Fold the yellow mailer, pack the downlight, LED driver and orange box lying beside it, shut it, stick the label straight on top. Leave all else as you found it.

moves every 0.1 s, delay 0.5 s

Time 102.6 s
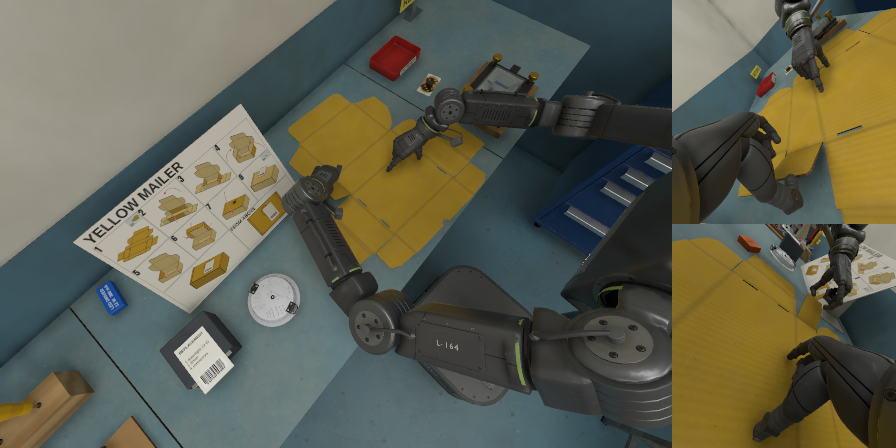C568 R546699376500600501408500460062t512488603i512590603m505537563r492534555l482532550e639650374 L495689352506599516462517409029t512489590i513433591m505463562r492466556l483467550e519645262

Ri500495502 L501520501
Ri500494502 L506512506t498502501
Ri500492502 L512505511499500501500
Ri500491502 L517501516496500502500e501500504
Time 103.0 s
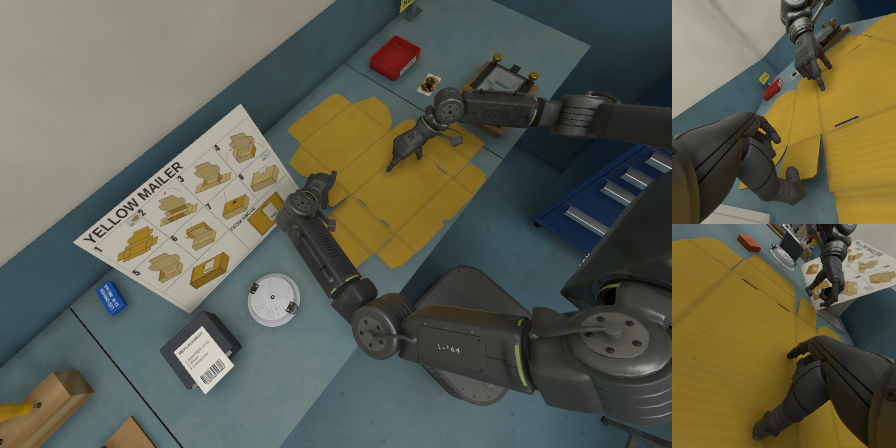C568 R546699376500600501408500460062t513489603i513591603m505537563r492534555l482532550e639650374 L492693348511596526463528412024t517485589i513433591m505463562r492466556l483467550e520648260

Rt500505501i500490503 L515495515492500504500
Ri500489503 L511489511489499505500
Ri500487504 L509478510491499504500
Ri500486504 L513472512494500502500t499500500
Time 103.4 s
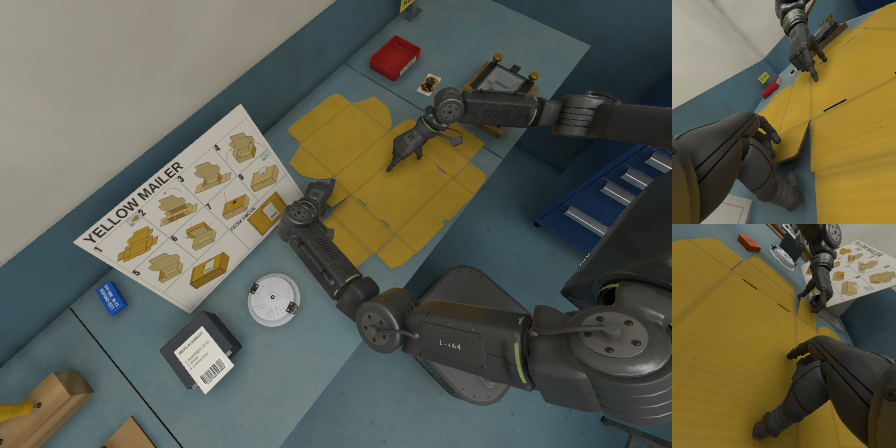C568 R546699376500600500408500460062t513488603i513590603m505537563r492534555l482532550e639650374 L492700348512595528463530412028t514489591i513433591m505463562r492466556l483467550e522649262

Rt500506501 L518470518
L523474522
Ri501487503 L527481526t499499499
L529489528
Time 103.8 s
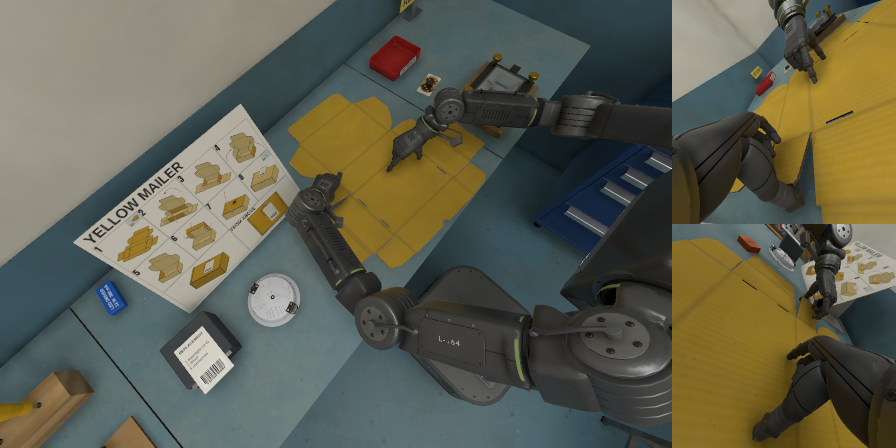C568 R546699376500600500408500460062t513488602i513589603m505537563r492534555l482532550e639650374 L496698352507598519463521410029t513489591i513433591m505463562r492466556l483467550e522648263

L530498529t500499499
L530507528
L528517526t501500499
L524524523
